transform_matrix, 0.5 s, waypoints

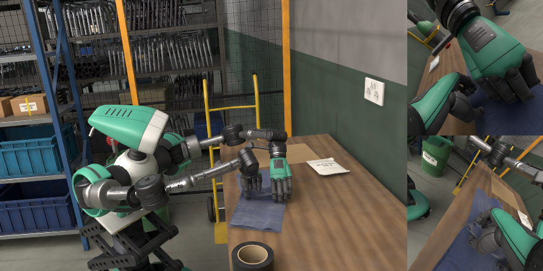R 557 152 15, -1 1 -100, -52 85 2, 19, tips 16 36 121, 21 69 124, 4 71 124, -13 70 121, -28 71 109. L 648 205 16, 1 -1 -100, -52 85 -1, 42, tips 15 -19 124, 21 -75 125, 4 -77 125, -13 -76 122, -27 -79 109. Camera 1200 -800 642, -62 72 -31, 77 63 -10
right matrix: -0.854 -0.520 -0.008 0.557 -0.521 0.854 0.015 0.152 -0.001 0.017 -1.000 0.015; gripper: 0.019; thumb: 0.016 0.036 0.121; index: 0.021 0.069 0.124; middle: 0.004 0.071 0.124; ring: -0.013 0.070 0.121; little: -0.028 0.071 0.109
left matrix: -0.851 -0.525 0.010 0.648 -0.525 0.851 -0.005 0.205 -0.006 -0.010 -1.000 0.016; gripper: 0.042; thumb: 0.015 -0.019 0.124; index: 0.021 -0.075 0.125; middle: 0.004 -0.077 0.125; ring: -0.013 -0.076 0.122; little: -0.027 -0.079 0.109

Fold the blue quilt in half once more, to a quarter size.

right matrix: -0.854 -0.520 -0.008 0.561 -0.520 0.854 0.000 0.151 0.006 0.004 -1.000 0.005; gripper: 0.036; thumb: 0.015 0.021 0.124; index: 0.021 0.073 0.125; middle: 0.004 0.073 0.126; ring: -0.013 0.073 0.122; little: -0.028 0.075 0.109
left matrix: -0.851 -0.524 -0.003 0.650 -0.524 0.851 -0.002 0.207 0.003 0.000 -1.000 0.004; gripper: 0.022; thumb: 0.016 -0.038 0.120; index: 0.021 -0.065 0.124; middle: 0.004 -0.072 0.124; ring: -0.013 -0.071 0.122; little: -0.027 -0.073 0.109
